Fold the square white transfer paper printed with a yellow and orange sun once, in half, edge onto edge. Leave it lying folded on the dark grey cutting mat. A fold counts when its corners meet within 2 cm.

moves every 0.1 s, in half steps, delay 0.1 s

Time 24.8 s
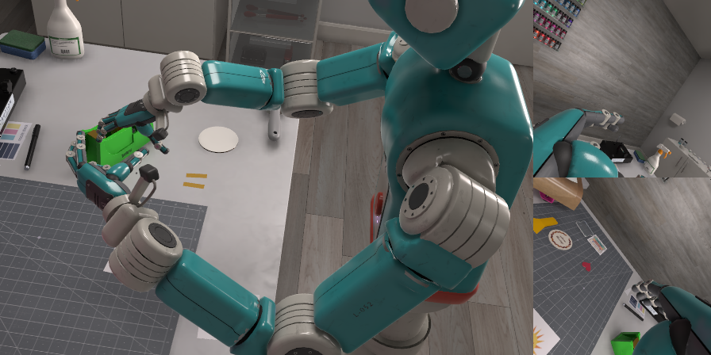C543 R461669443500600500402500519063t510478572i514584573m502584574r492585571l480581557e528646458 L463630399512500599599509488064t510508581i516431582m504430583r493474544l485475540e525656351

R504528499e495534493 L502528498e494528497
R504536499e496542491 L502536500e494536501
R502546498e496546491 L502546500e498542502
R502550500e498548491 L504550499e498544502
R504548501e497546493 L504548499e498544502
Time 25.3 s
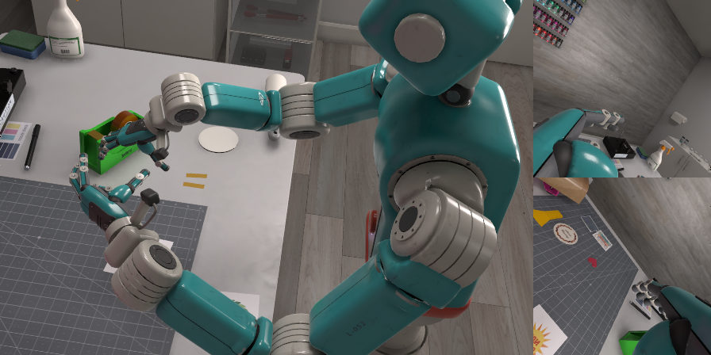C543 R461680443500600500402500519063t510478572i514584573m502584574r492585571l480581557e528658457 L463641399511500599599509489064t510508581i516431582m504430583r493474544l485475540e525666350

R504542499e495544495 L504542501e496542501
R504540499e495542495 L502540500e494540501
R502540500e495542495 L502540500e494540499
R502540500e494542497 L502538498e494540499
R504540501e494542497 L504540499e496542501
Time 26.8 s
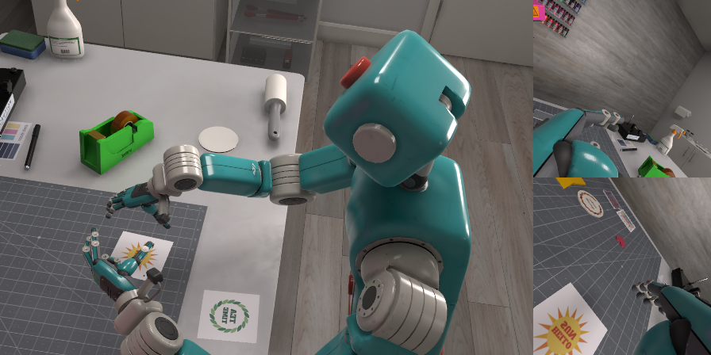C543 R461714443501600500402501519063t510478572i514584573m502584574r492585571l480581557e528694455 L463675399512500599599509489064t510508581i516431582m504430583r493474544l485475540e524701348

R502540500e496546497 L502540498e494542499
R502538500e496546497 L504538499e494542499
R504540499e496546497 L504540501e494542499
R504538499e496546497 L502538500e494542499
R502530500e492544497 L502530498e490540498
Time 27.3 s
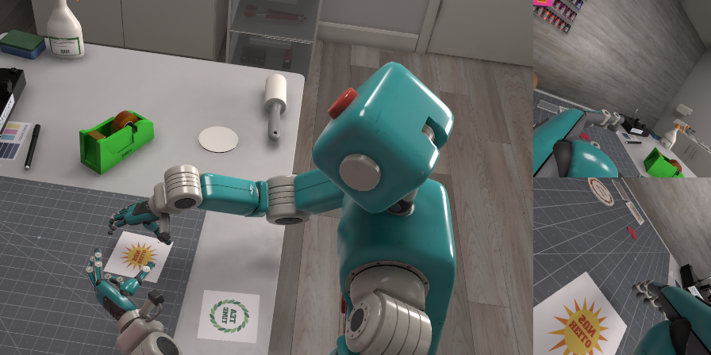C543 R461725443501600500402501519063t510478572i514584573m502584574r492585571l480581557e527707455 L463686399512500599599509489064t510508581i516431582m504430583r493474544l485475540e523712347

R502520500500500502500e492536497 L504520499e491532496
R502510500e495520495 L504510501e492516497
hold
hold
hold
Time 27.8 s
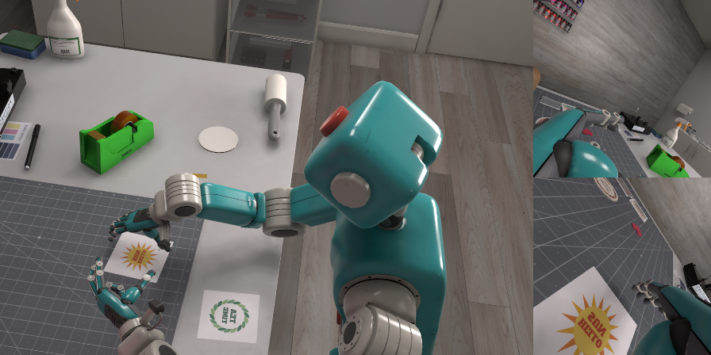C543 R461728443500600500402500519063t510478572i514584573m502584574r492585571l480581557e527712455 L464689399511500599599509489064t510508581i516431582m504430583r493474544l485475540e522717346

hold
R500518500502502500500
R500532502
R499530504
R502522502
R502516500
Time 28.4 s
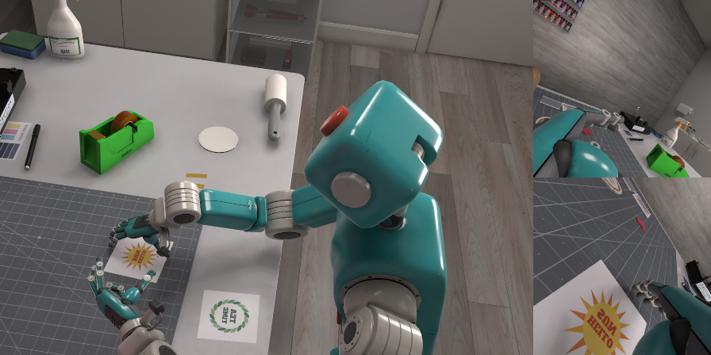C543 R460733444500600501402500520063t510478572i514584573m502584574r492585571l480581557e528714454 L464689399512500599599509489064t510508581i516431582m504430583r493474544l485475540e522717346

R502510500
R502506500
R502508500
Rt500504503i500498502m500499501r500494504l501496504
Rt501511507i500494504m500497502
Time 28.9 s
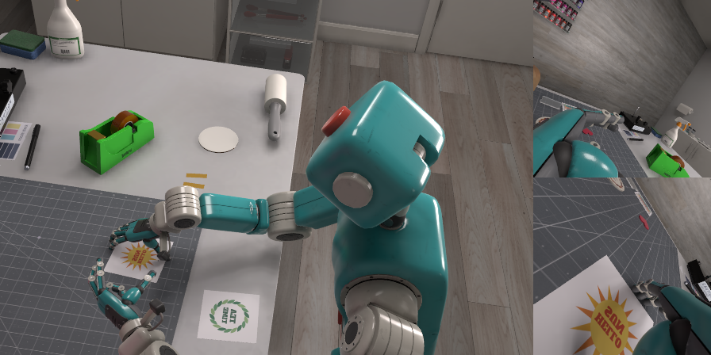C543 R460735444499600501402499520063t510478572i514584572m502585572r492585571l480581557e528714454 L464689399512500599599509489064t510508581i516431582m504430583r493474544l485475540e522716346

R502506500t501518509i500490505m500494503
Rt501519509i500490505
Rt501516508i500492504l500499501
R504504501t502525509i500487505m500492503
R502500500t502529510i500485506m500491504r500497502
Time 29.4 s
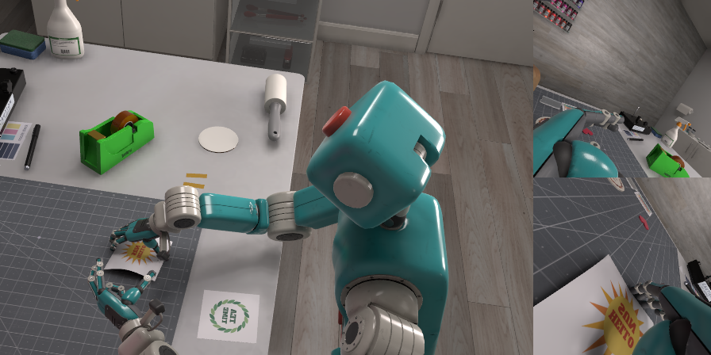C543 R460735444500600501402499520063t509481574i514581575m502583573r492581574l481577561e528714454 L464689399512500599599509489064t510508581i516431582m504430583r493474544l485475540e522716347

R502498500t502529508i500485505l500499501
R502500500t502527506i500487504m500495502r500498501
R502500502t502527504i500488503m500496502r500497502l500498502
R500500502t502526503i500490503m500496502r500497502l500497502
Rt502527501i500488503m500492503r500494503l500495504
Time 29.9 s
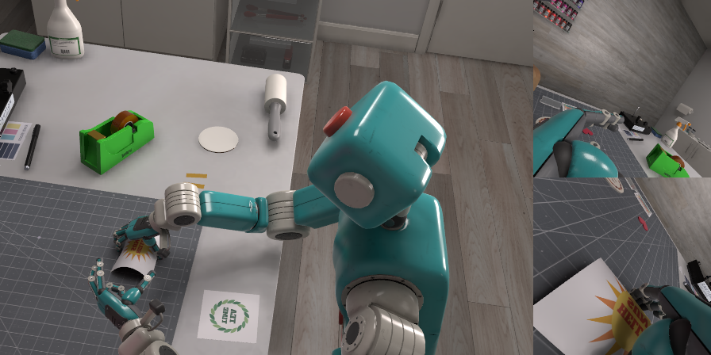C543 R461733443501600500402500520063t510496581i514566580m502573578r492577577l481575563e527713454 L464689399512500599599509489064t510508581i516431582m504430583r493474544l485475540e522716347

Rt502530498i500488503m500490504r500491503l500493505
Rt501524499i500491503m500493503l500493504
Rt501517501i500494503m500495503r500490501l501492504
Rt501505501i500500501m500499501
R502500502500500500500t501502501m500500501r500496500
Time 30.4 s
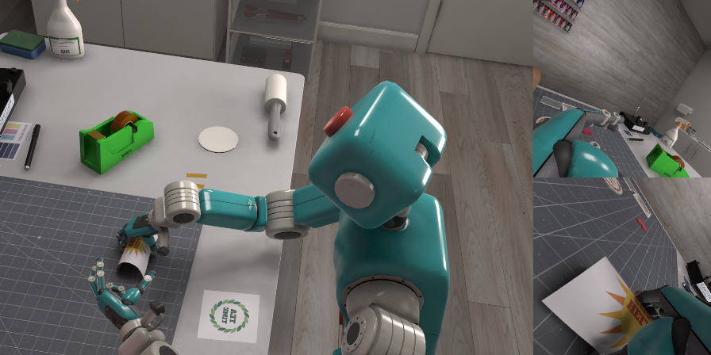C543 R460732443500600500402500520042t510508583i513558585m502563583r492564580l482565569e527713454 L464689399512500599599509489064t510508581i516431582m504430583r493474544l485475540e522716347

R502500502500500502500t500495500i500506499m500503500r500502500l500500501
Rt500489499i500508499m500503500r500504500l500501500
R504498503t500487498i500509498m500503499r500505500l500503499
Rt500487498m500502500r500503500
R504496501t500491498
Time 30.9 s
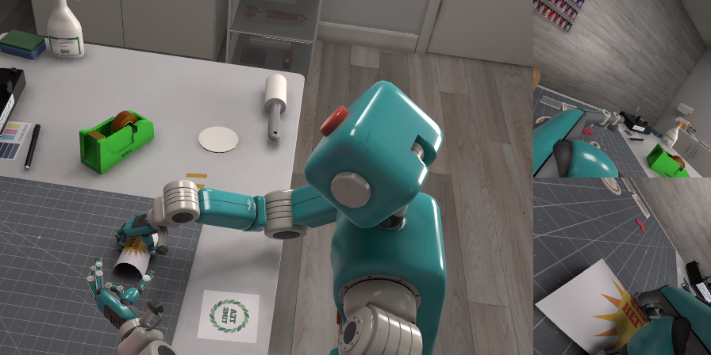C543 R460732444500600500402500520057t510499583i513565583m502566583r492567580l482565570e527713454 L463689399511500599599509489064t510508581i516431582m504430583r493474544l485475540e522717346

Rt500497499
Rt500501500
Rt500504501i500500499r500496500l500497501
R504498501t500507502m500498500r500494500l500496502
hold
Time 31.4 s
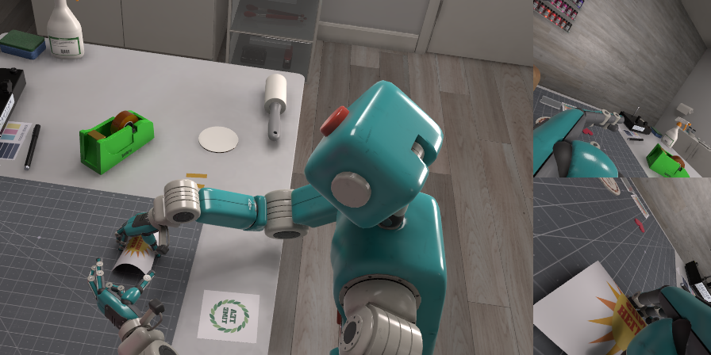C543 R460732444499600500402499520058t510497582i513563584m502567583r492564580l482564570e527713454 L464689399512500599599509489064t510508581i516431582m504430583r493474544l485475540e522717346

Ri500501500
R502498498
hold
R502498500
hold
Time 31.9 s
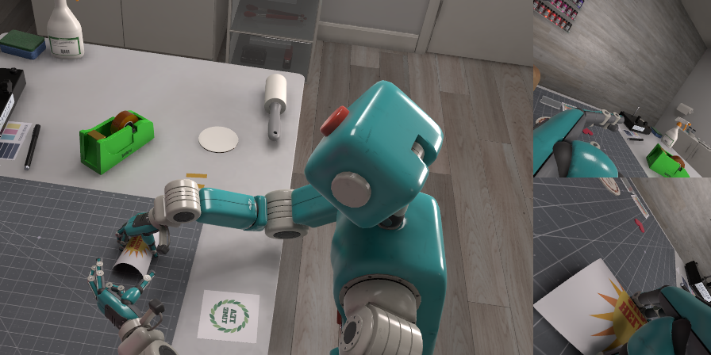C543 R460732444499600500402499520054t510501583i513564584m502565583r492562580l482562571e527713454 L464689399512500599599509489064t510508581i516431582m504430583r493474544l485475540e522717346

R502498500
hold
hold
R504498499
hold
R504498501
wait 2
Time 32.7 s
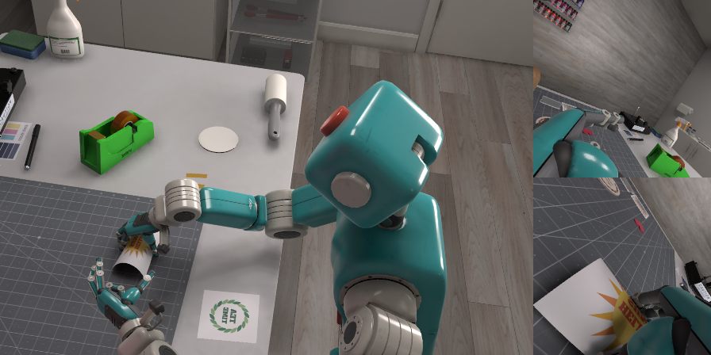C543 R460731444499600500402499520053t510502584i513564584m502565583r492562580l482562571e528713454 L464689399512500599599509489064t510508581i516431582m504430583r493474544l485475540e522717346

Rt500501500
hold
hold
Rt500501500
hold
Rm500499500
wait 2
Rt500503500i500498500m500499500r500499500
hold
Rl500499500
Rt500502500i500499500m500498500r500499500
hold
Rt500502500i500499500r500499500l500499501
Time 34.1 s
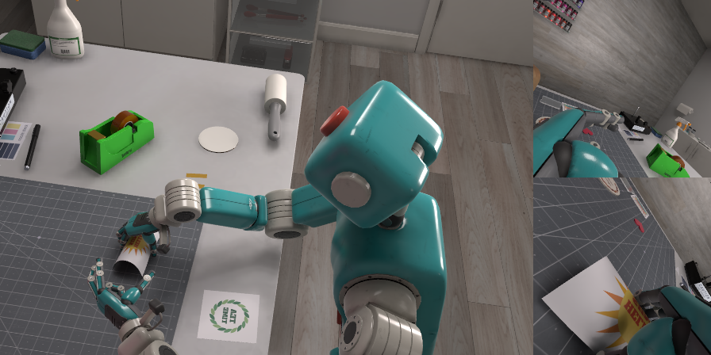C543 R460731444499600500402499520046t510506584i513561584m502562583r492560580l482561571e528713454 L464689399512500599599509489064t510508581i516431582m504430583r493474544l485475540e522717346

Ri500499500r500499500
Ri500499500
Rm500499500r500499500
hold
Ri500499500
Rr500499500
hold
R502496498
R502486498t500501500
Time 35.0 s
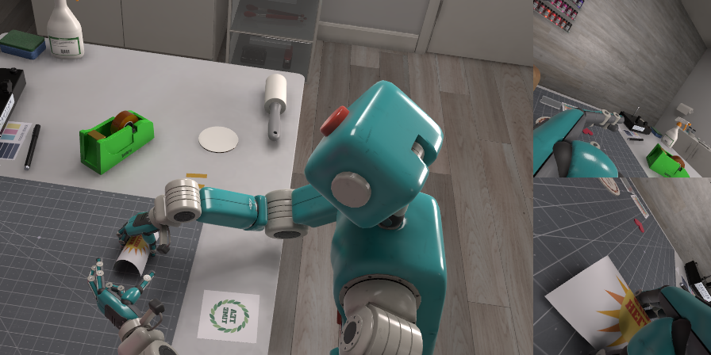C543 R460731444499600500402499520043t510507584i513560584m502561583r492558580l482560572e527713454 L464689399512500599599509489064t510508581i516431582m504430583r493474544l485475540e522717346

R504474499498500502500
R505462497487500504500
R505454493477498506500l500499500
R508450491468498506500
R508452491466496506500m500499500
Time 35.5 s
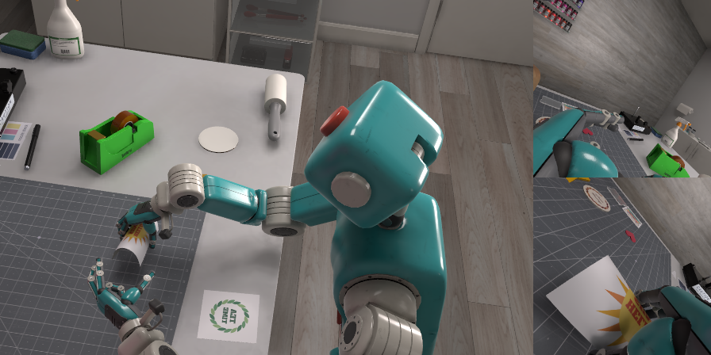C543 R461721442496599485402499519042t510508584i513560584m502561583r492558580l482559572e526712455 L464689399512500599599509489064t510508581i516431582m504430583r493474544l485475540e522717346

R508458491464496508500
R508466489464496508500
R508474489464498508500i500499500r500499500
R506478487466498508500
R506480487466496508500
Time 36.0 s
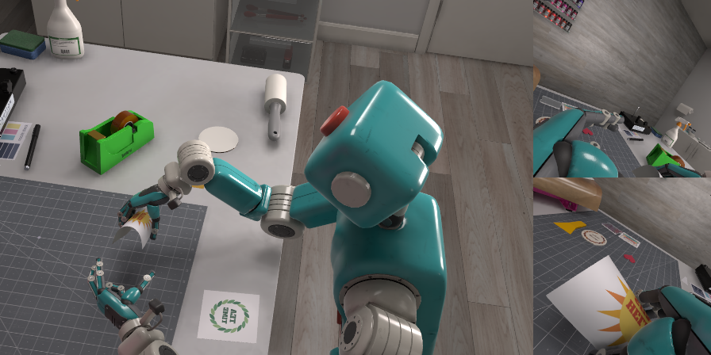C543 R462713439490588454401498517042t510508584i513559584m502560583r492558580l482559572e527713455 L464689399512500599599509489064t510508581i516431582m504430583r493474544l485475540e522717346

R508482487464496506500
R508482487464496506500
R506480487466496508500 L503498505
R506482487466496508500e507506495 L504498511
R506482487466498508500e510506502 L505500517
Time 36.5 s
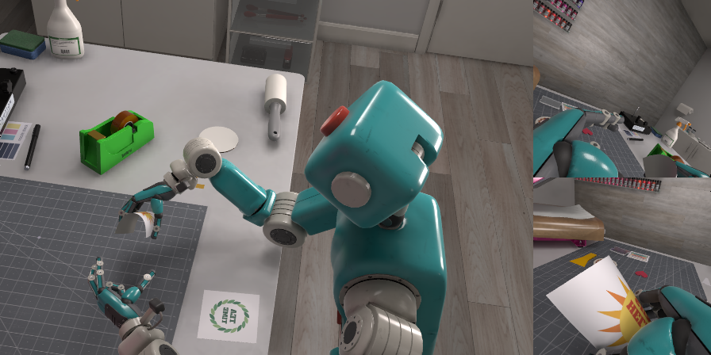C543 R463708434488569428401496514042t510508584i513559584m502560583r492558580l482559572e529715452 L464689400512500599599509489064t510508581i516431582m504430583r493474544l485475540e522717347

R508482487464498508500e508506499 L506500523
R508482487464496508500e509506498 L505498525
R506482487466496508500e508506499 L504498525
R507482485466496508500e510506502 L504500525
R507484485464496506500e510506502 L505500525
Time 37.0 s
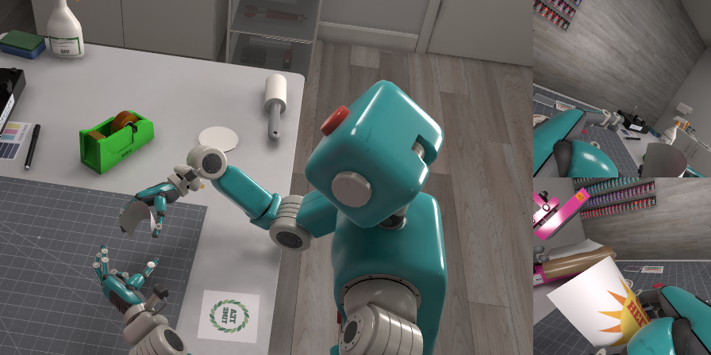C543 R465702431486541410401494512042t510508584i513559584m502560583r492558580l482559572e533717453 L464689406512500599599509488064t510508581i516431582m504430583r493474544l485475540e521717351

R507484485464496506500e507506493 L505498525
R507482485466498508500e506508489 L505498525
R507482485466498508500e508508491 L505500525
R507482485464496508500e507506493 L505500525
R507484485466496508500e507504493 L506500523e492496509
